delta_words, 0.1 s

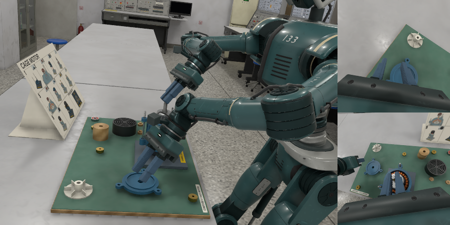R 29 321 993, -59 74 -31, -47 -1 88, 9. L -21 445 739, -51 81 -27, -47 0 88, 39. Base. Camera 540, 4 35 94, 99 -11 0

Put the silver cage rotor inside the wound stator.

R right 1 up 2 tipaway 0 close 9 L right 0 B500500500
